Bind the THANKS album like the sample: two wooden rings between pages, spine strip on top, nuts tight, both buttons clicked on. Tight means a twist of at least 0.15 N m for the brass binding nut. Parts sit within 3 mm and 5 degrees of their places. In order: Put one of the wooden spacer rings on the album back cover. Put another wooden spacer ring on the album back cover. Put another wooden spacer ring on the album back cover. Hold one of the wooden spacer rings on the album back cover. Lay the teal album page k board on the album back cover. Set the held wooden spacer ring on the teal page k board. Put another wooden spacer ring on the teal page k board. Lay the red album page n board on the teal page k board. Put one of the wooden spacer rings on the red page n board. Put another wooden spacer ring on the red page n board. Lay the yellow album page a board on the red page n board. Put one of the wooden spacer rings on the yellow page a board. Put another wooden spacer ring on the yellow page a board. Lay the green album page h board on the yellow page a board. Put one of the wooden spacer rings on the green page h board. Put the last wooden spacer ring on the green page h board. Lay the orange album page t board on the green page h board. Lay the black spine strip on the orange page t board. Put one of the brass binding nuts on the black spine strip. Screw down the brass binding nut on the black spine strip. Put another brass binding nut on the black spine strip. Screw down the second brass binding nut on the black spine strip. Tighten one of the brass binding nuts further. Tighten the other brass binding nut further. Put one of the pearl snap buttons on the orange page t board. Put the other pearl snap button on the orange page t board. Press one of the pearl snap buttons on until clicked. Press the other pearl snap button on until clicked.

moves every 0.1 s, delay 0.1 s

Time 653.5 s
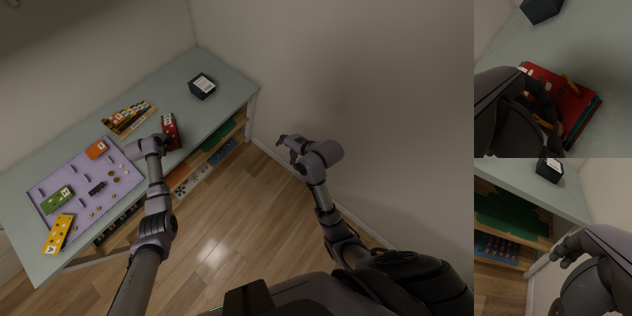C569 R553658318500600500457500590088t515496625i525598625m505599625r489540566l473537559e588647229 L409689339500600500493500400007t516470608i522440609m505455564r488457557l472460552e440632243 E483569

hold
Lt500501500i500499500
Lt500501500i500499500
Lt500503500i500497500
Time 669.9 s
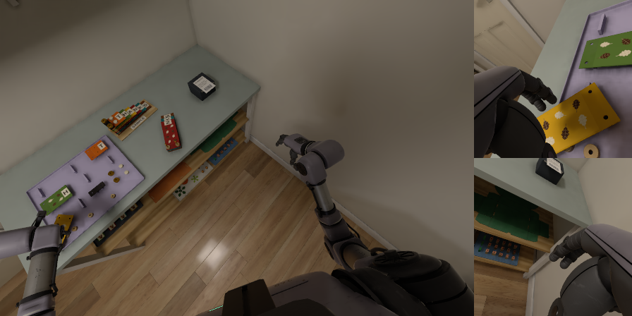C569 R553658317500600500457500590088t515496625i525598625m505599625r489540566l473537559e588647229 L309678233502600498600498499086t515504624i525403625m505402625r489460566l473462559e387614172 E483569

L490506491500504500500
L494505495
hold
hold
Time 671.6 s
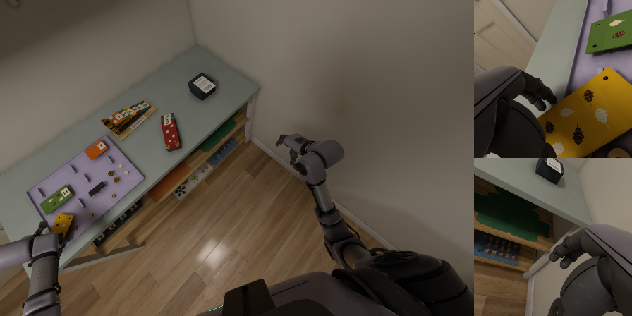C569 R553658318500600500457500590088t515496625i525598625m505599625r489540566l473537559e588647229 L304688229501600498600499495084t515503624i525404625m505403625r489460566l473462559e390620177 E483569

Lt500490500i499510500m500510500
Lt500495500i500505500m500505500
Li500501500m500501500
Lt501490501i500502501m500502500r500500499l500500499
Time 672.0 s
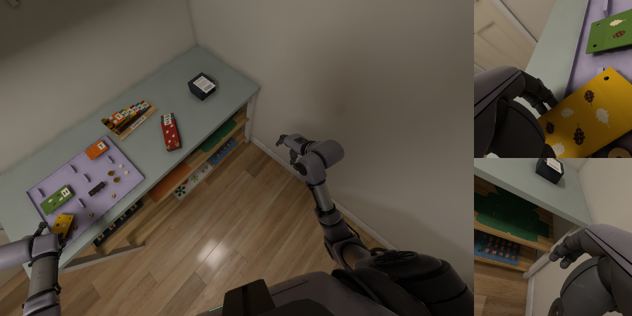C569 R553658318500600500457500590088t515496625i525598625m505599625r489540566l473537559e588647229 L304688229501600498600499495072t515497624i524410625m505410625r489460566l473462559e390620177 E483569

Lt501484500i500505500m500505499r500500497l500500497
Li500507500m500507499
Lr500500497
Lm500508500r500500497l500500498
Ll500500498
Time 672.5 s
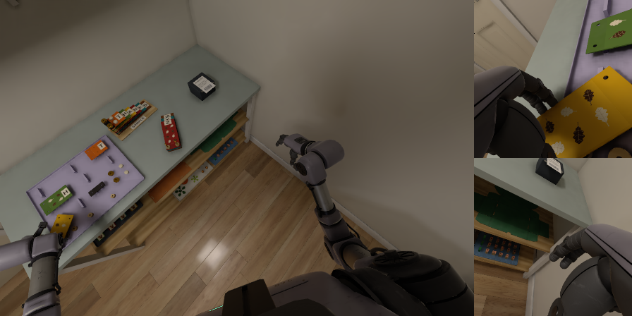C569 R553658318500600500457500590088t515496625i525598625m505599625r489540566l473537559e588647229 L304688229501600498600499495070t515495624i524410625m505410625r489460562l473462556e390620177 E483569

Lr500500497l500500498
Ll500499498
Lr500499497l500499498
hold
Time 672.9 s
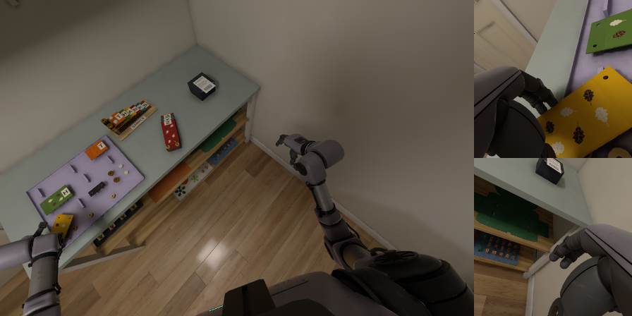C569 R553658318500600500457500590088t515496625i525598625m505599625r489540566l473537559e588647229 L304688229501600498600499495070t515496624i524410625m505410625r488459558l473461553e390620177 E483569

Lr500499498l500499498
hold
hold
L500495500r500499499l500499499
L500490500
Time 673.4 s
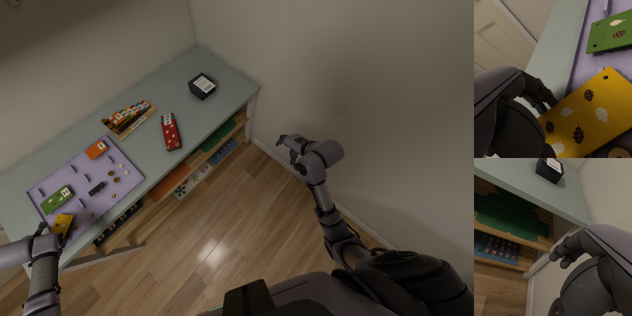C569 R553658318500600500457500590088t515496625i525598625m505599625r489540566l473537559e588647229 L305687229501600498600499495070t515496624i524410625m505410625r488458556l472460551e390620177 E483569

L499482500
L499475500
L500467499501500501500
L500461499
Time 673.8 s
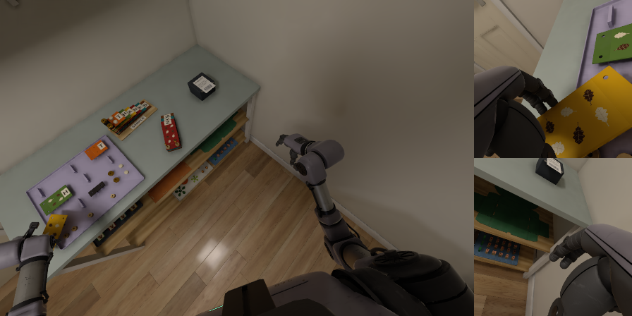C569 R553658318500600500457500590088t515496625i525598625m505599625r489540566l473537559e588647229 L304678229500600499600499495070t515496624i524410625m505410625r488458556l472460551e386612171 E483569

L500463499501501501500
L500472501501501501500
L501485501
hold
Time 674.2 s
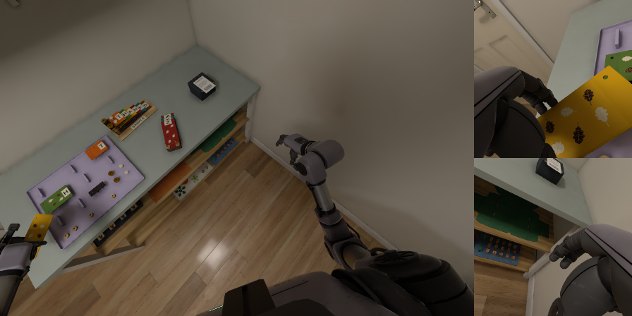C569 R553658318500600500457500590088t515496625i525598625m505599625r489540566l473537559e588647229 L304666229498600500600502494070t515495624i524410625m505410625r488458556l472460551e380596164 E483569

hold
hold
B501500500
B509500500
B523499501
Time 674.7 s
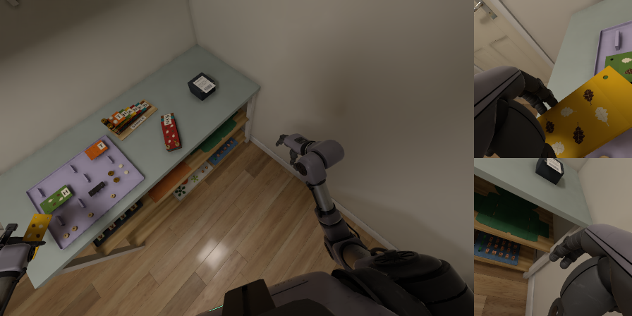C569 R553658318500600500457500590088t515496625i525598625m505599625r489540566l473537559e587647229 L304666230499600500600501494070t515496624i524410625m505410625r488458556l472460551e379596165 E483569

B539498501
B551497502
B558496502
B558496502
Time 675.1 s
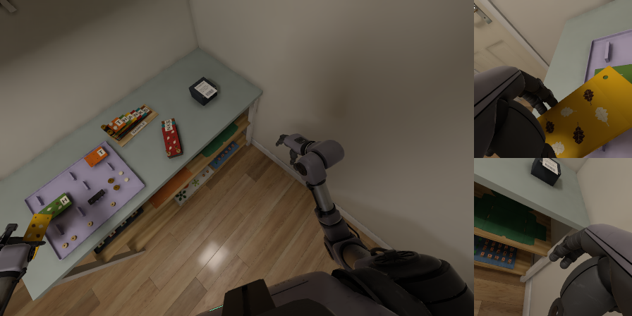C568 R556662325500600500457500590088t515496625i525598625m505599625r489540566l473537559e589651239 L306670238499600500600501494070t515495624i524410625m505410625r488458556l472460551e381600175 E483569

B552497502
B539498501
B523499501
hold
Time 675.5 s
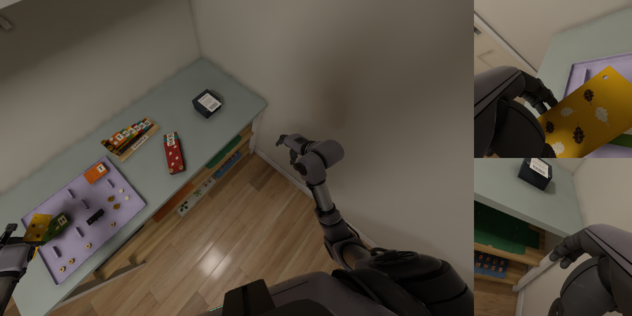C569 R555658322500600500457500590088t515496625i525598625m505599625r489540566l473537559e588647233 L305666235499600500600501493070t515495624i524410625m505410625r488458556l472460551e380596170 E483569

hold
hold
hold
hold
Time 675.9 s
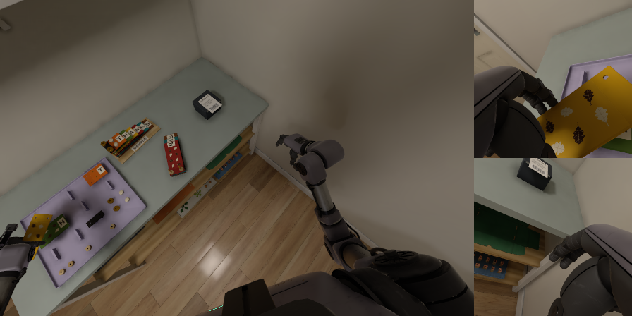C569 R552658318500600500457500590088t515496625i525598625m505599625r489540566l473537559e586647229 L302666230499600500600501494070t515495624i524410625m505410625r488458556l472460551e377596165 E483569

hold
hold
L505500511500506500500
L511500523500513500500
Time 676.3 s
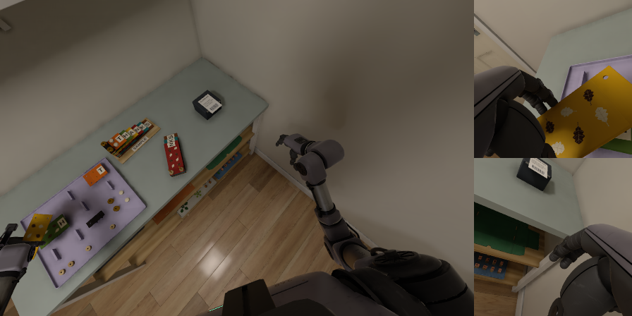C569 R552658318500600500457500590088t515496625i525598625m505599625r489540566l473537559e585647229 L303666232499600500600501491070t515495624i524410625m505410625r488458556l472460551e377597166 E483569

L518500537500520500500
L523500545500525500500
L527500550500529500500
L530500549500530500500
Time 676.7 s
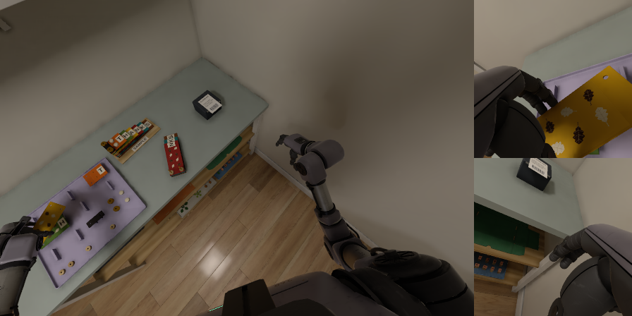C569 R552658318500600500457500590088t515496625i525598625m505599625r489540566l473537559e585647229 L310666246499600500593501464070t515495624i524410625m505410625r488458556l472460551e381607170 E483569

L535500546500531499500
L539500542500531499500
L542500538500530500500
L544500537500530500500
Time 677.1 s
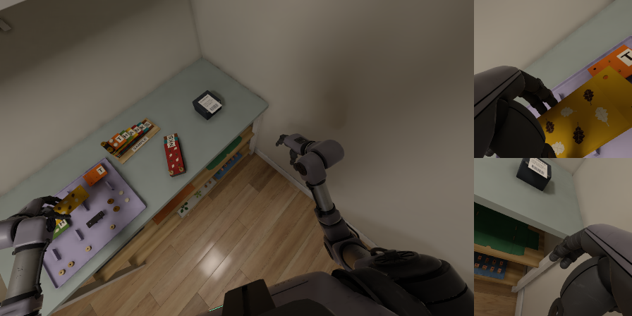C569 R552658318500600500457500590088t515496625i525598625m505599625r489540566l473537559e585647229 L325666264499600500569500428070t515495624i524410625m505410625r488458556l472460551e384615177 E483569

L545500537500531499500
L545500537500531499500
L544500536500530499500
L544500535500530499500
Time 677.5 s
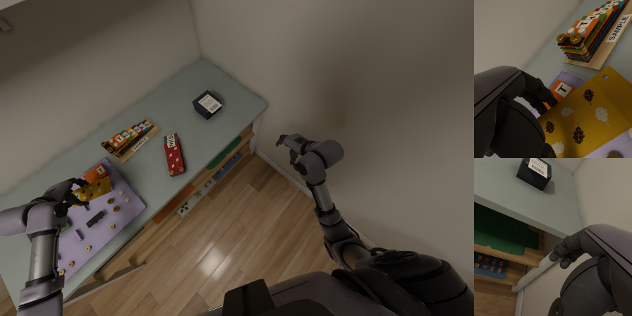C569 R552658318500600500457500590088t515496625i525598625m505599625r489540566l473537559e585647229 L343666279499600500533500406070t515496624i524410625m505410625r488458556l472460551e389623186 E483569

L545500536501531499500
L544500536501531500500
L543501536500530500500
L544502536500530500500t499486500m500507499r500499500
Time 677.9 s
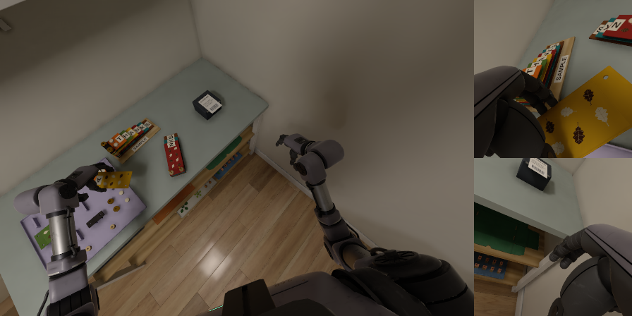C569 R552658318500600500457500590088t515496625i525598625m505599625r489540566l473537559e585647228 L362666294500600501490501401070t515496624i524410625m505410625r488458556l472460551e397630203 E483569

L544503536500530499500
L544505536500530499500
L543505536500530500500
L544505536500530500500t502486500
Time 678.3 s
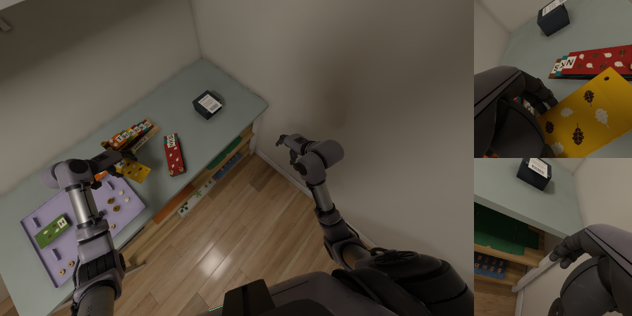C569 R552658318500600500457500590088t515496625i525598625m505599625r489540566l473537559e585647229 L380668309501600500449501414070t513495624i524410625m505410625r488457556l472460551e408631224 E483569

L544505536500530500500
L544506536501530500500
L543505535501530500500
L539504532500527500500
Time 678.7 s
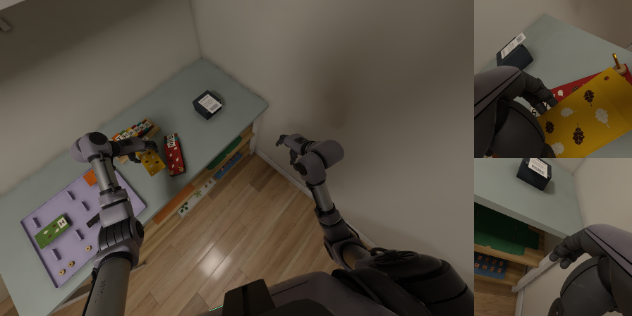C569 R552658318500600500457500590088t515496625i525598625m505599625r489540566l473537559e585647229 L398670323501600501418501443070t514496624i524410625m505410625r488457556l472460551e419622247 E483569

L529503524500520500500
L518502515500513501500
L510502507500507501500
L506501504500504500500
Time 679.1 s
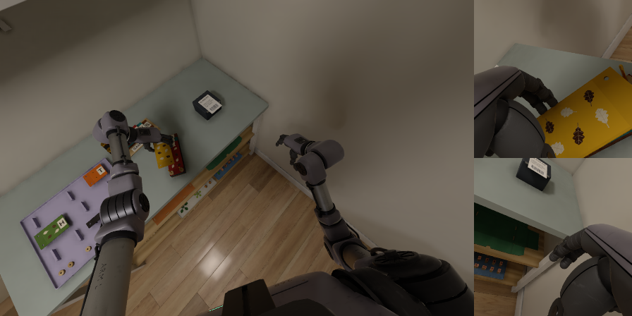C569 R552658318500600500457500590088t515496625i525598625m505599625r489540566l473537559e585647228 L409671332501600500406501466070t514496624i524410625m505410625r488457556l472460551e424609259 E483569

L503501502
hold
hold
hold
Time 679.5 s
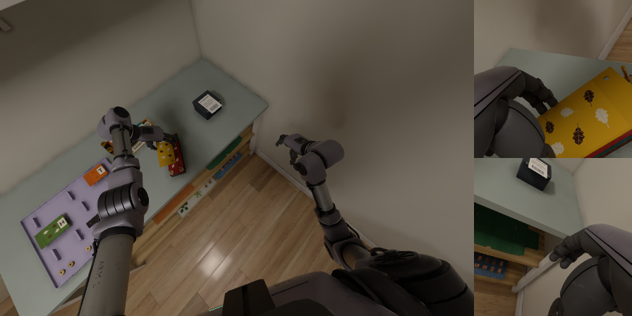C569 R552658318500600500457500590088t515496625i525598625m505599625r489540566l473537559e586647229 L410671333501600500405501468070t514496624i524410625m505410625r488457556l472460551e424608260 E483569

Lt503486500
L501500499
L508501492
L515504485500499501500
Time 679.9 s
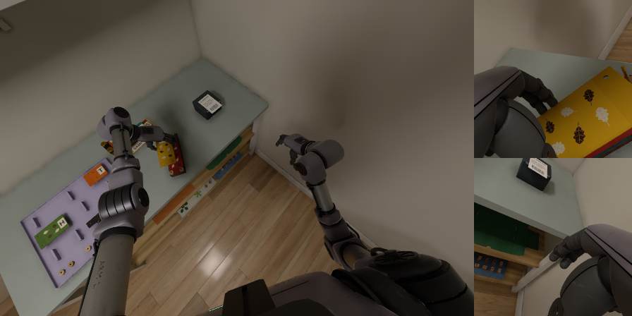C569 R552658318500600500457500590088t515496625i525598625m505599625r489540566l473537559e586647229 L411671332501600500405501468071t516496624i524410625m505410625r488457556l472460551e425611259 E483569

L517509483
L512511488t500485500
L505508495
L501505499
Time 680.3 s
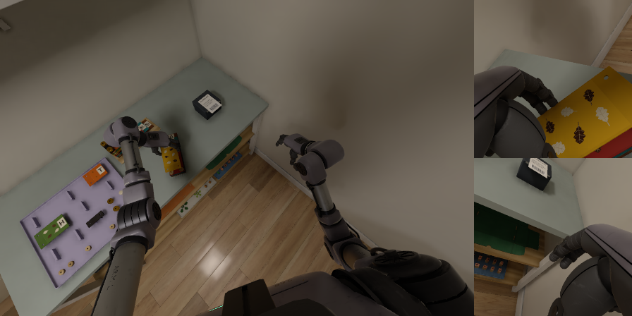C569 R552658318500600500457500590088t515496625i525598625m505599625r489540566l473537559e585647229 L416675327500600500406500467070t515496624i524410625m505410625r488457556l472460551e428622252 E483569

L501503499
L501502499
L501501500
L501501501
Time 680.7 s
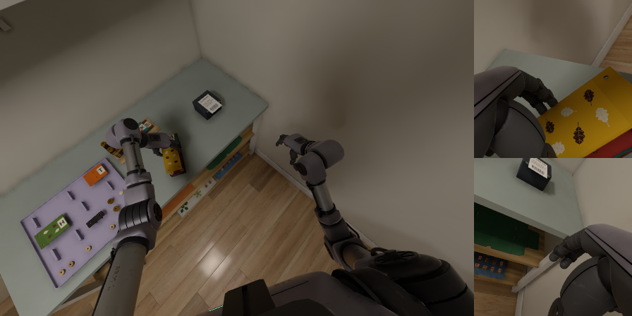C569 R552658318500600500457500590088t515496625i525598625m505599625r489540566l473537559e585647229 L416676327500600500406500467070t515496624i524410625m505410625r488457556l472460551e429622251 E483569

L500501502
L499501501
L498501500
L498501499
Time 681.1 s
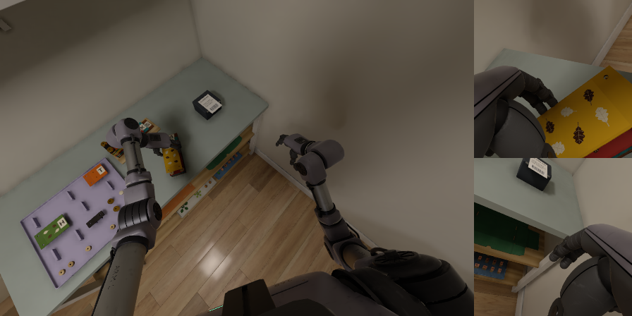C569 R552658318500600500457500590088t515496625i525598625m505599625r489540566l473537559e586647229 L416676327500600500406500467070t515496624i524410625m505410625r488457556l472460551e428621252 E483569

L499501499
L501501499
hold
L501502500
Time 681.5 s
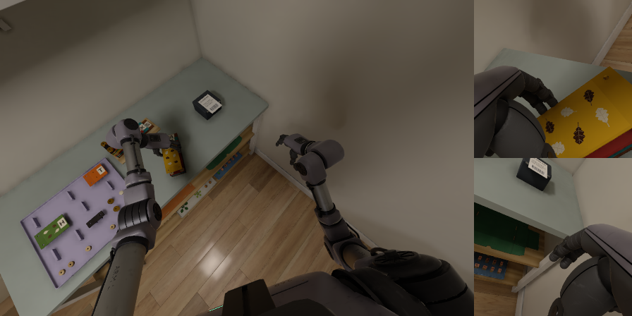C569 R552658318500600500457500590088t515496625i525598625m505599625r489540566l473537559e586647229 L416677327500600500406500467070t515496624i524410625m505410625r488457556l472460551e429622251 E483569

L500503501
L500503500
L500502500
hold
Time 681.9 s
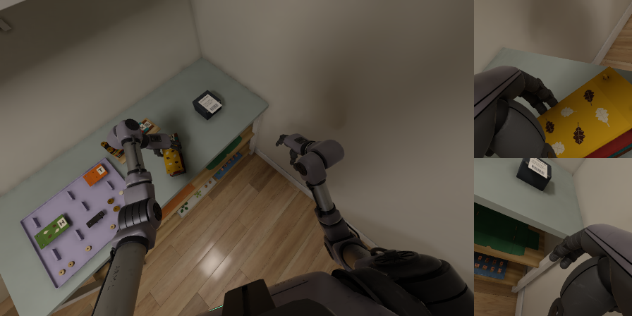C569 R552658318500600500457500590088t515496625i525598625m505599625r489540566l473537559e586647229 L416678327500600500406500467070t515496624i524410625m505410625r488457556l472460551e429622252 E483569

hold
hold
L500500501
L500500501500501500500
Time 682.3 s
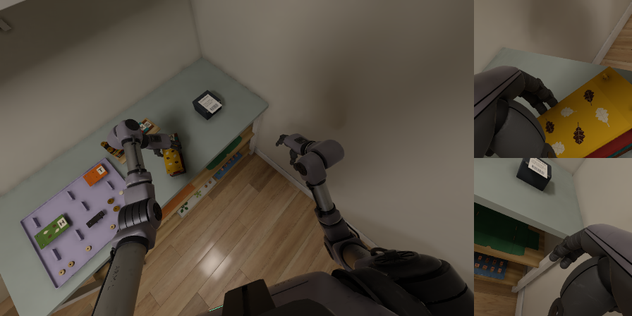C569 R552658318500600500457500590088t515496625i525598625m505599625r489540566l473537559e586647229 L416678327500600500406500467070t515496624i524410625m505410625r488457556l472460551e429621252 E483569

L500501501
Lt500486500i500507501
L500501500
hold
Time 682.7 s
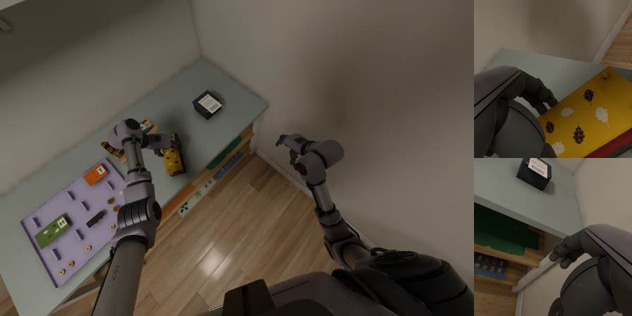C569 R552658318500600500457500590088t515496625i525598625m505599625r489540566l473537559e585647229 L416678327500600500405500468070t515496624i524410626m505410625r488457556l472460551e428621252 E483569

L500501499
hold
L500501500
L500501501
L500501501
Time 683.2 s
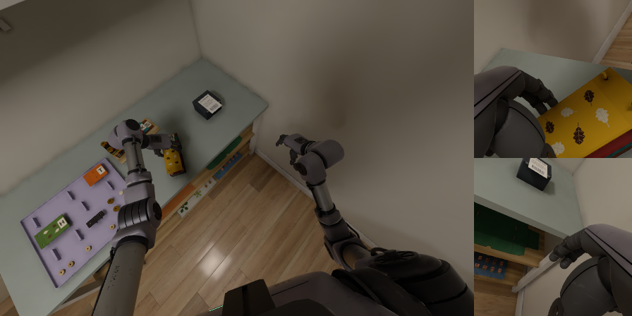C569 R552658318500600500457500590088t515496625i525598625m505599625r489540566l473537559e586647229 L416679327500600500405500468070t514496624i524410626m505410625r488457556l472460551e428621252 E483569

L500503500
L500509500
L500515500
L500515500
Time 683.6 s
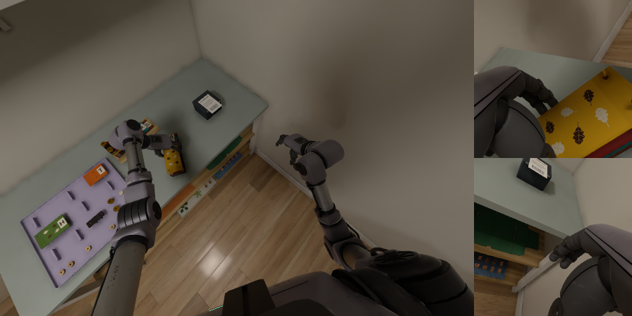C569 R552658318500600500457500590088t515496625i525598625m505599625r489540566l473537559e585647229 L416681327500600500405500468070t514496624i524410626m505410625r488457556l472460551e428620253 E483569

L500511500
L500506500
hold
hold
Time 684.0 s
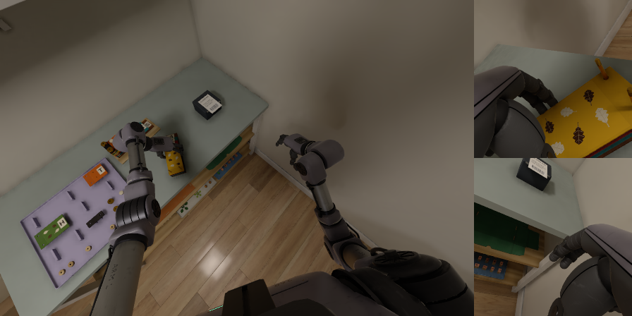C569 R552658318500600500457500590088t515496625i525598625m505599625r489540566l473537559e585647229 L416685327500600500405500468070t514496624i524410626m505410625r488457556l472460551e428619254 E483569

Lt501489500i500505500m500505500
Lt500496500i500502500m500502500
Lt500501500i500499500m500499500
hold
L500500500t500501500i500499500m500499500
L500500500i500499500m500499500
Lt500503500i500497500m500497500
Lt500507500i501493500m500493500r500501503l500501502
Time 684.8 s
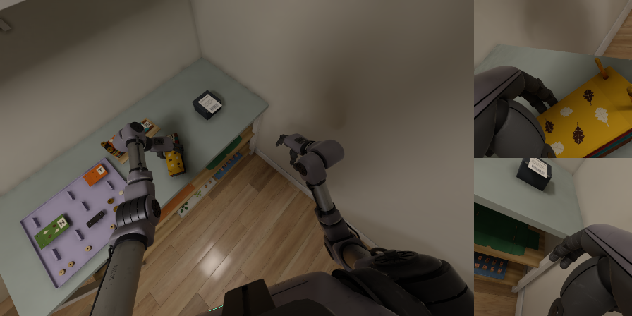C569 R552658318500600500457500590088t515496625i525598625m505599625r489540566l473537559e585647229 L416685327500600500405500468076t514498624i525408626m505408625r488457556l472460551e428619254 E483569

Lr500503506l500501504
Lt501504500i500497500r500503507l500501504
Lr500502506l500501505
Lr500500504l500501504
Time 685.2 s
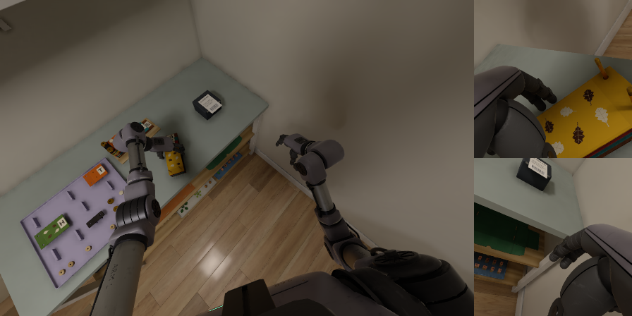C569 R552658318500600500457500590088t515496625i525598625m505599625r489540566l473537559e586647229 L416685327500600500405500468088t515505624i525402626m505402625r489460563l473461555e428619254 E483569

L500499500r500500503l500501504
L500493500
L500486500
L500472500
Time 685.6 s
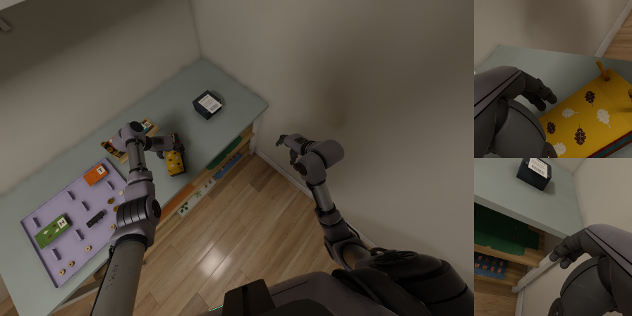C569 R552658318500600500457500590088t515496625i525598625m505599625r489540566l473537559e586647229 L416682327500600500405500468088t515505624i525402626m505402625r489460566l473462559e428620253 E483569

L500462500
L500460500
L500468500
L500482499499500500500
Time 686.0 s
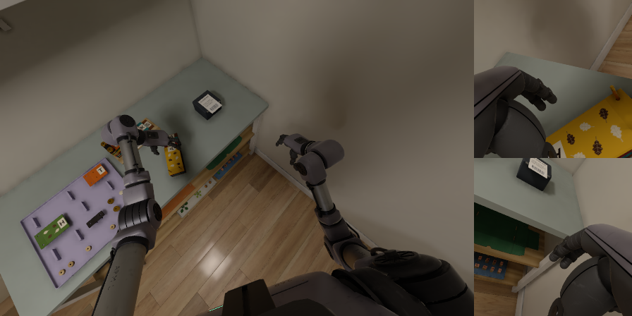C569 R552658318500600500457500590088t515496625i525598625m505599625r489540566l473537559e586647229 L416668327500600501405500468088t515505624i525402626m505402625r489460566l473462559e428622251 E483569

L500493500
hold
hold
hold
Lt500501500i500499500m500506500
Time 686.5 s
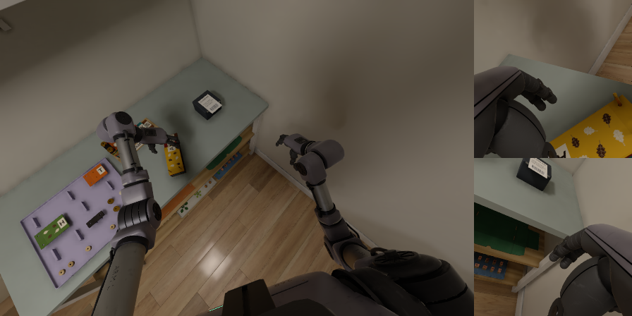C569 R552658318500600500457500590088t515496625i525598625m505599625r489540566l473537559e586647229 L416666327500600500405500468088t515505624i525402626m505402625r489460566l473462559e428621252 E483569

Lt500503500i500496500m500527493
Lt500505499i501494499m500549472
Lt500506499m500545455
Li500498499m500525460
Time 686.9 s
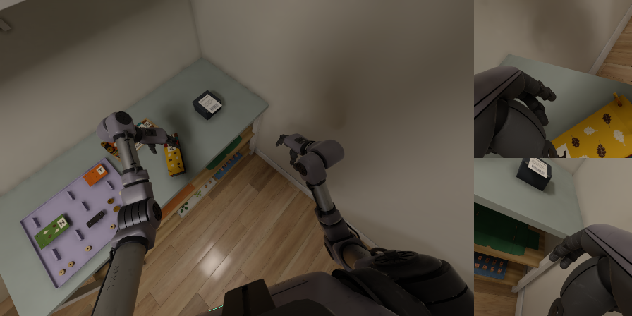C569 R552658318500600500457500590088t515496625i525598625m505599625r489540566l473537559e585647229 L416666327500600500405500468071t515510624i526398625m505450598r489460566l473462559e428621252 E483569

Lm500507481
Lm500502493
Lm500500496
hold
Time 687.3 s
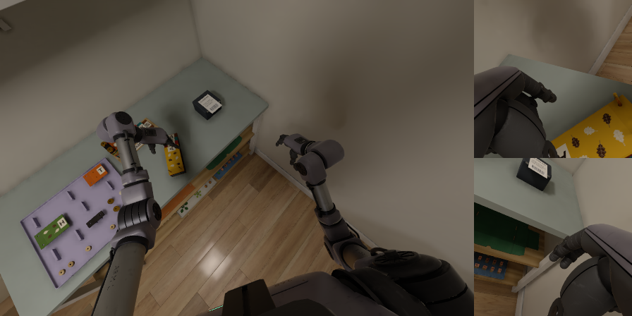C569 R552658318500600500457500590088t515496625i525598625m505599625r489540566l473537559e585647229 L416666327500600500405500468069t515512623i525400626m505457576r489460566l473462559e428621252 E483569

hold
L490502486500499500500t500493502i500500499
L479505472500498500500t500489502i500503500
L468509458500498500500t500487501i499506499
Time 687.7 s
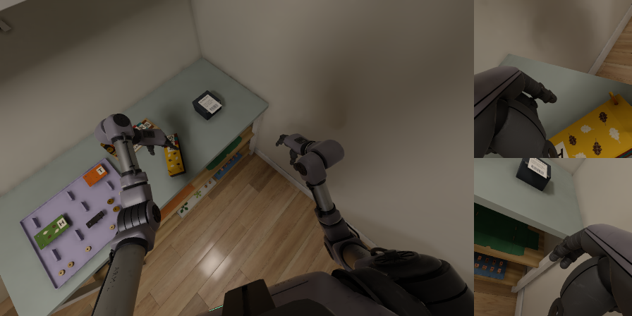C569 R552658318500600500457500590088t515496625i525598625m505599625r489540566l473537559e586647228 L413667322500600500406500467062t515506625i525403627m505456574r489460566l473462559e426625247 E483569

L464509452500497500500t500489498i499505499
L462509449500497500500t500491494
L462509447499497500500t500491490i499505497
L461509448499497499500t500491487i499507492
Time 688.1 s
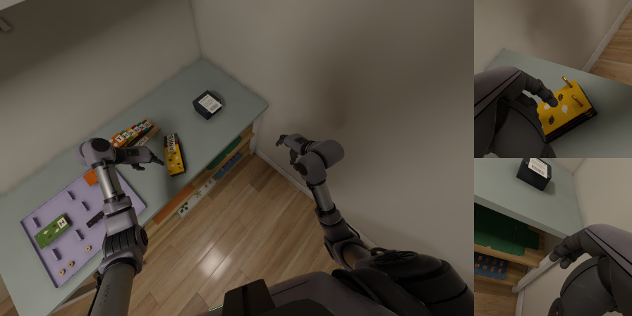C569 R552658318500600500457500590088t515496625i525598625m505599625r489540566l473537559e586647229 L396671299499600500407499462041t515490617i524412625m505456574r489460566l473462559e413632227 E483569

L462509449500497499500t500490489i499509488
L462509450500497500500t500490493i499509486
L462509449500498500500t500490497i499509491
L462508450500497500500i499510496
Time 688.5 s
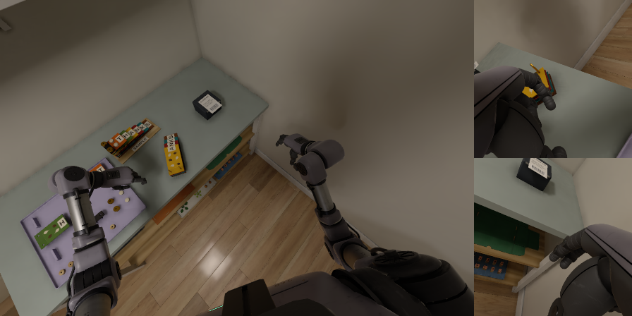C569 R552658318500600500457500590088t515496625i525598625m505599625r489540566l473537559e586647229 L382674282500600500409500459025t515479608i524423610m505456574r489460566l473462559e398630206 E483569

L461509448500497500500t500496500i499509499
L462509448500497500500t501500500i500501499
L463509449500497499500t501497499i500502498m500500498r500500498l500500498
L463509450500497499500t500502500i500502500m500501500r500500501l500501500
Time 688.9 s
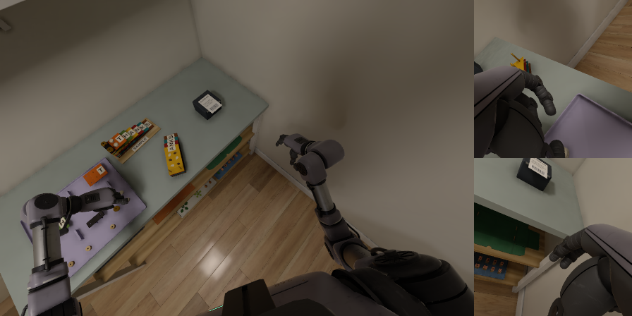C569 R552658318500600500457500590088t515496625i525598625m505599625r489540566l473537559e586647229 L367677261500600500410500456018t516476608i523429609m505456574r489460566l473462559e386619186 E483569

L461509449500497500500t499500500i500501501m500500501r500500501l500500501
L461509449500497500500t499500500i500502500m500500501r500500501l500500501
L462508449500497500500t500500501i500501500
L463508450t501500500
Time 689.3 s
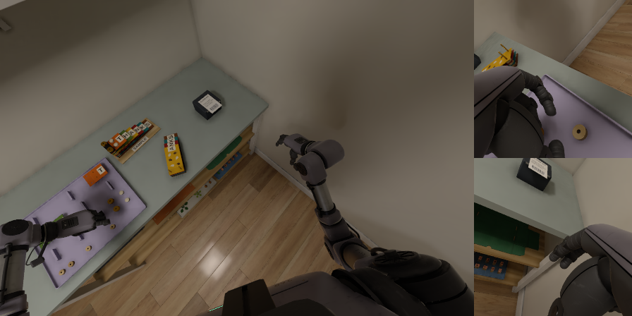C569 R552658318500600500457500590088t515496625i525598625m505599625r489540566l473537559e586647229 L351681240500600501412501452016t515475608i523432609m505456574r489460566l473462559e380608176 E483569

L464509451499498500500t501497499i500503499m500500499r500500498l500500499
L472511461499498500500t500499500i500500501m500501500r500500499l500500501
L480512473500498501500t500497499i500503499m500500499r500500499l500500499
L491508487t499501501i500499501m500500501r500500501l500500501
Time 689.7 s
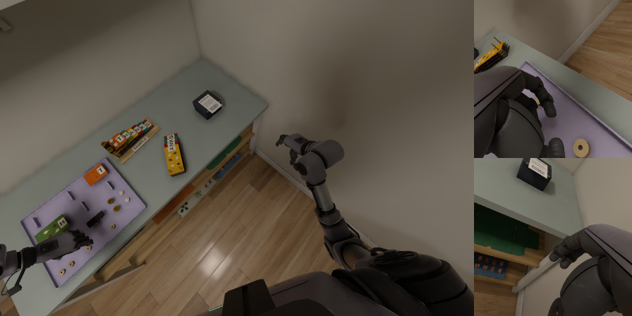C569 R552658318500600500457500590088t515496625i525598625m505599625r489540566l473537559e586647229 L339685224500600501414501449014t516474608i523433609m505457574r489460565l473462559e379605176 E483569

hold
L499500500499500500500
hold
hold
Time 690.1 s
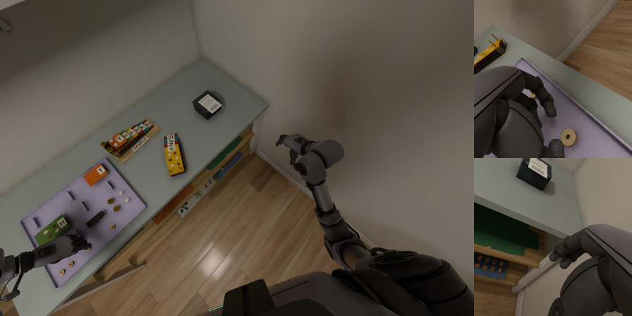C569 R552658318500600500457500590088t515496625i525598625m505599625r489540566l473537559e586647229 L338686223500600500414500449015t515475609i523433610m505457575r489460566l473462560e379606177 E483569

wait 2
L501500500
L502501500
hold
L500500500
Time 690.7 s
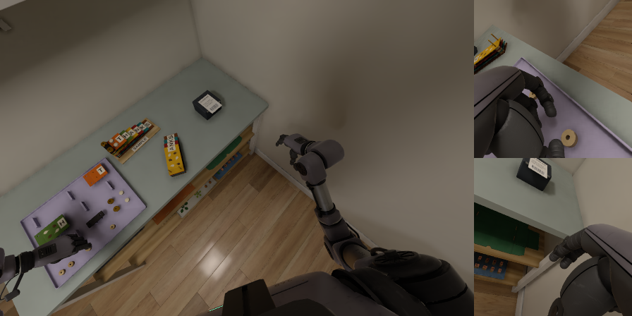C569 R552658318500600500457500590088t515496625i525598625m505599625r489540566l473537559e586647229 L338686223500600500414500449015t515475609i523433610m505457575r489460566l473462560e379606176 E483569

hold
hold
L499512500
L499523499
L501524500
